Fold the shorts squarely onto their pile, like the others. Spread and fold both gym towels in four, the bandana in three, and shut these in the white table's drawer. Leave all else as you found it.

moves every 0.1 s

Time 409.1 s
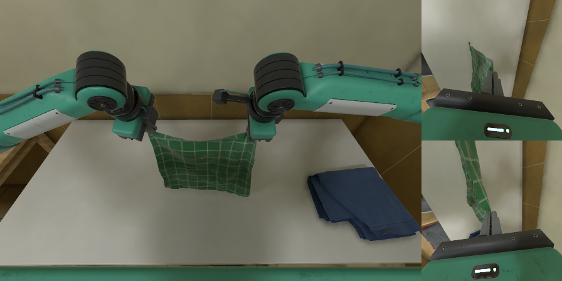C549 R533596337500592539500461592002e624559318 L467596337508592539518461590001e377578306 E500549

R502503478 L500502477499503500500e494498495
R501503479499500500500 L500502478499503500500
R501503478 L500504478499504501500
R501504478499500500500e500493499 L500504478499504501500
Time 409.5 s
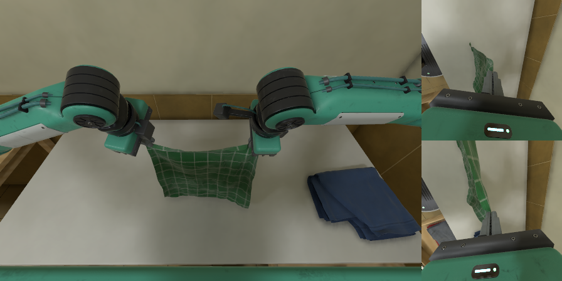C549 R533597328500592538500462592002e624560318 L467597327509592537523462589001e375578304 E500549

R500504479e502485499 L500503480499503500500
R500502482499500500500 L499503482499503500500
R500501487 L500502487
R500502491 L500502492500501500500
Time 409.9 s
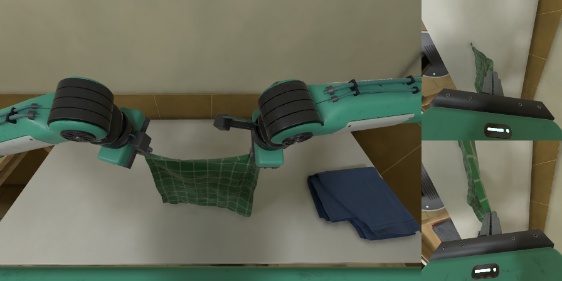C549 R533598322500593537500463593002e624556318 L467598321511593536526463589001e374578304 E500549

L501500496500501500500
hold
hold
hold
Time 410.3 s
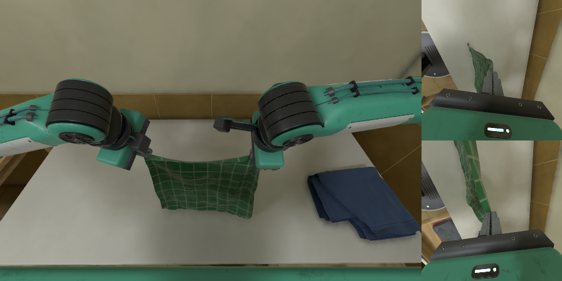C549 R533599321500593537500463593002e624556318 L466598321511593536527463589001e373578303 E500549

hold
hold
hold
L501500498
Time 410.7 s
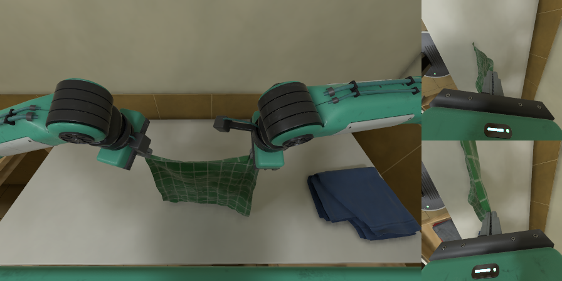C549 R533599321500593537500463593002e624556318 L467598321511593536527463589001e373578303 E500549

hold
hold
hold
hold
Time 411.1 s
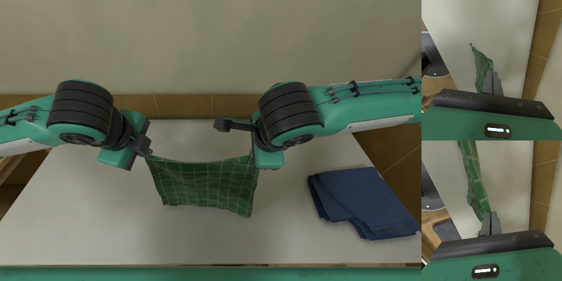C549 R533599321500593537500463593002e624556318 L467599321511593536527463589001e373578303 E500549

R500500500 L500500501
R500502502 L500501502
R501504505 L500503505500499500500
R501505507 L500505508
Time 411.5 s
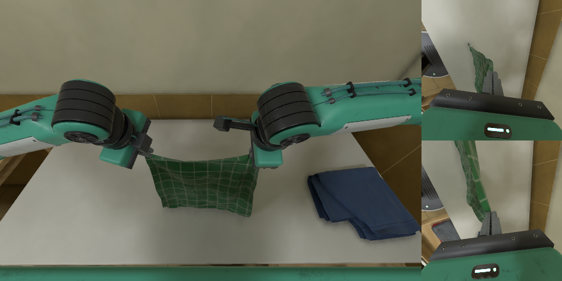C549 R533600323500593537500463593002e624557318 L467600323511593536526463589001e373579303 E500549

R500507511 L501508511500498500500
R500510514 L501510513500498500500
R501513516 L500512517500498500500
R501514519 L500514519501497500500
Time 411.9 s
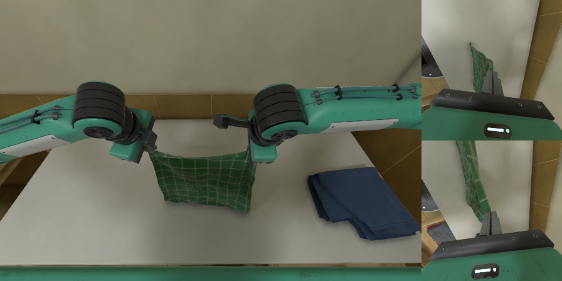C549 R533605330500593537500463593002e625560317 L467605330509593536524463590001e373582302 E500549

R500516520 L500516520500497500500
R500518521500499500500 L500518521500498500500
R500519521 L500519521500498500500e503507499
R500520521499500500500 L501520521499498500500e503506500
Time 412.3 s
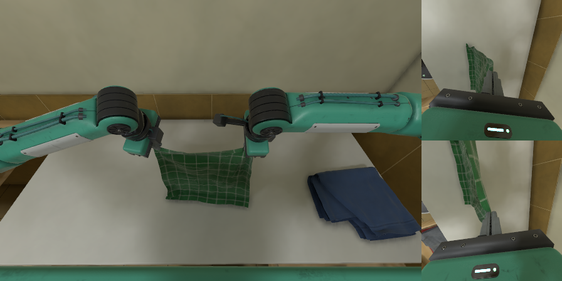C549 R533614340500593537499463593002e626565316 L467614339508593535520464591001e374586301 E500549

R500520521 L500520521499498500500
R500520520 L500520520500498500500
R500520520500500500500 L500520520500498500500
R500521520 L500520520500498500500
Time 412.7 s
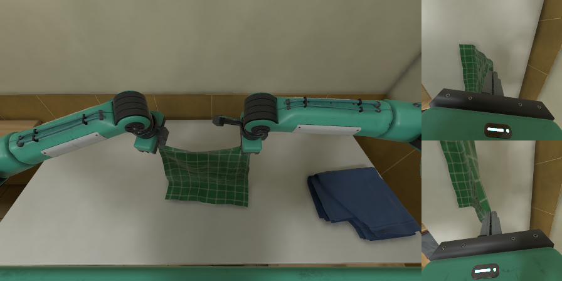C549 R533624349501594535499465594002e625570317 L466624349507594534518465592001e376590302 E500549

R500521520499500501500 L500521520500498500500
R500521520e495507502 L500521519500498500500
R500521520 L500521520499497500500
R500521519500500500500 L500521520
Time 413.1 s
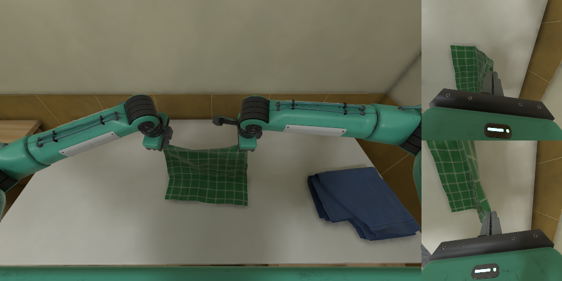C549 R533633359500594534500466594002e623574317 L466634358505594533514467593001e379594302 E500549

R500521519499500500500 L501521520500498500500e509506505
R500521520 L500521519500498500500e509505505
R501521520 L500520520500498500500
R501521520500500500500 L500520520500498500500
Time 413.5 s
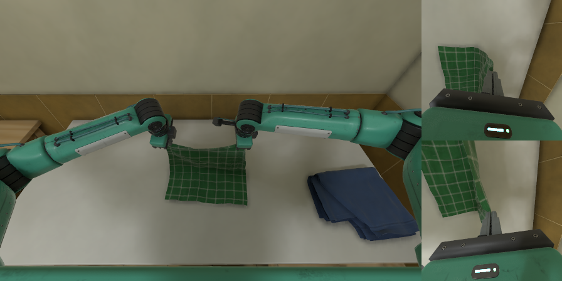C549 R533644368500594533500467594002e621578318 L466643368504594533512467594001e382597304 E500549

R500520520499500500500 L500521520499498500500
R500520520 L501521520499498500500
R500520520 L500520520
R500520521 L500520520500499500500
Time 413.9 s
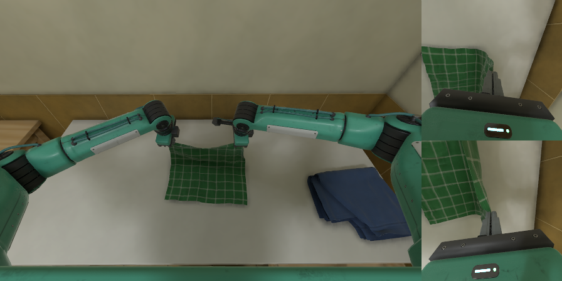C549 R533653377500595532500468595002e616583319 L466653377503595531510469594001e387601306 E500549

R500521520500500500500 L500521520
R500521520 L501521520500498500500e515505508
R500521520500500500500 L500520520
R500520520 L500519521500499500500
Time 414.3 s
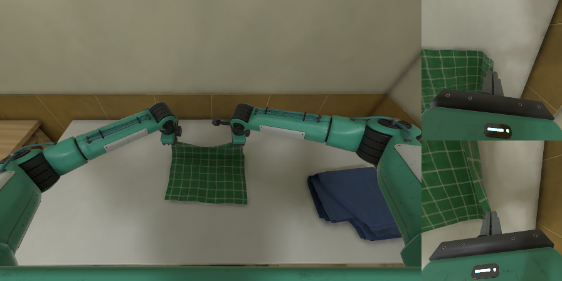C549 R533663387500595531500469595002e610587321 L466663386503595531508469595001e393603309 E500549

R500520520500500500500 L500521520500499500500
R500520521 L500520520500498500500
R501520521499500500500e479508506 L500520520
R500519521 L500520521500499500500
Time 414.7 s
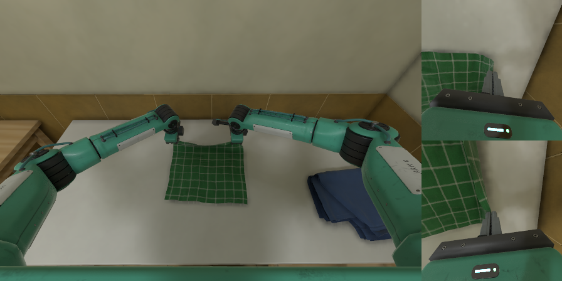C549 R533672397500596530500470596002e603592323 L466673396502595530506470595001e401607311 E500549

R500519521 L500519521500499500500
R500519521 L500518521500498500500
R500517520 L500517520
R500515518 L500515518e524500510
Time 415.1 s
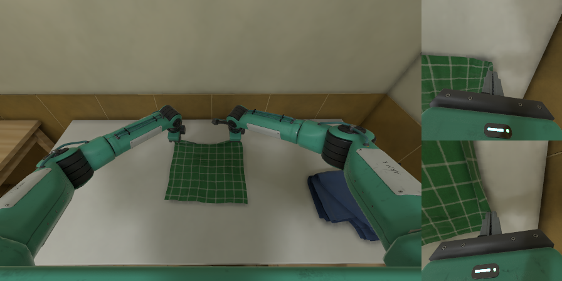C549 R533681406500596530500470596002e594596324 L466681405501596529504471596001e410609315 E500549

R500513515 L500513515500499500500
R500511513 L500510513
R500508510 L501508510
R500505507 L500505507
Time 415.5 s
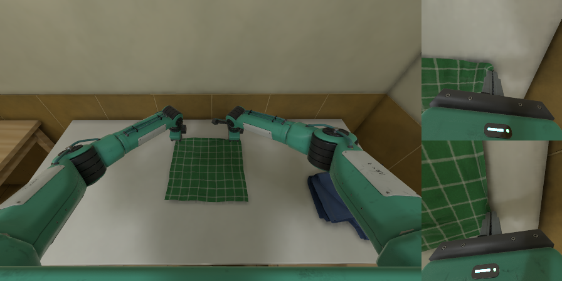C549 R533686412500595530500470595002e585599325 L466686411501596529503471596001e418609317 E500549

R500503504 L500503504
R500501502 L500501502501499500500
R501500501
L501499499
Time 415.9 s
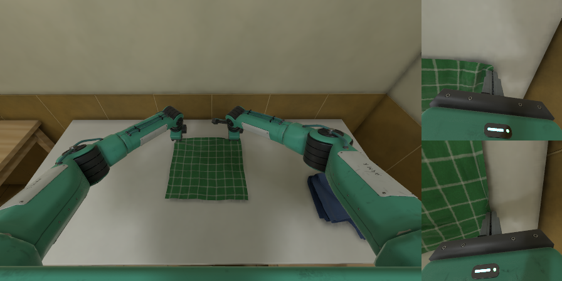C549 R533687413500595530500470595002e583600325 L466687413501595530502470595001e420609318 E500549

hold
L500499499
hold
R500498498 L500498498
R500496497 L500496498
R500493496 L500494497
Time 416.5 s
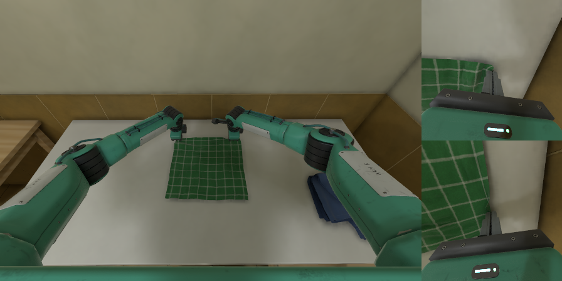C549 R533686413500595530500470595002e583600325 L466686412501595530502470595001e420609318 E500549

R500491495 L500491496500499500500
R501489494 L500488494
R501486493 L500486493500499500500
R500484490 L500485491
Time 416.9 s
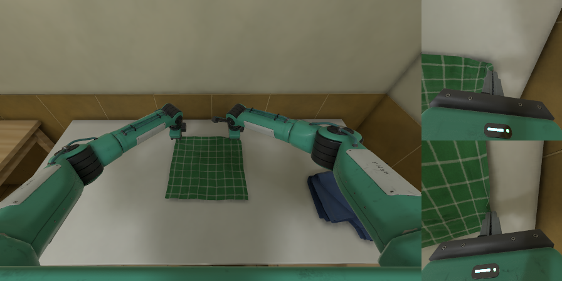C549 R533682411500595530500470595002e587598325 L466682410501595530501470595001e416608317 E500549

R500483488e512490501 L500484488500499500500
R500484485 L499483486501499500500
R500484484501500500500 L500484485502500500500
R500486483502500500500 L500486484e486496496
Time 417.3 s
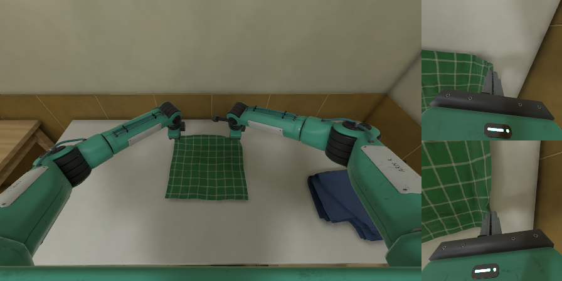C549 R533675404500595531500469595002e595593325 L466675404500595532501468595001e409607315 E500549

R500488482502499500500 L500488484502500500500e487496496
R501490482502499500500 L500490483502500500500
R501491482502500500500 L500492481502501500500
R500492480502500500500 L500492481502501500500
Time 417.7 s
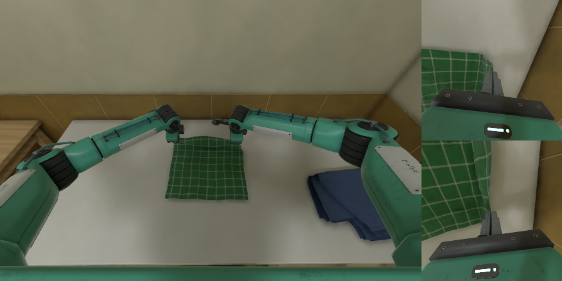C549 R533671397500594535500465594002e603592323 L466671397501594535501465594001e402607312 E500549

R500493479502500500500 L500492482502500500500
R500494480502500500500 L500494481502500500500
R500496480502500500500 L500496480503501500500
R500498479502500500500 L500499480503501500500e489501493
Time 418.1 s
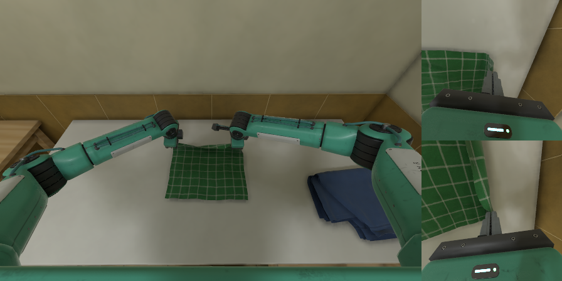C549 R533669388500593538500462593002e608591321 L466669389501592538502462592001e396608308 E500549

R500501479503500500500 L500501481
R500504480e507502496 L500503482502500500500
R500506480502500500500 L501505481503500500500
R500506481502500500500 L500507481502501500500
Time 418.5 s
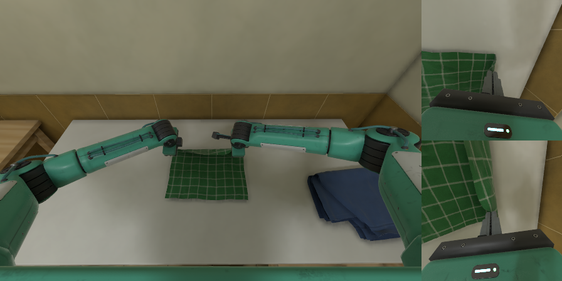C549 R533671380500591541500459591002e613592319 L466671381501591541502459591001e391609304 E500549

R500508480502500500500 L500507482502501500500
R501509482503500500500 L500509483502500500500
R501510483 L500510484502500500500
R500511484502500500500 L500512485502501500500e496504493
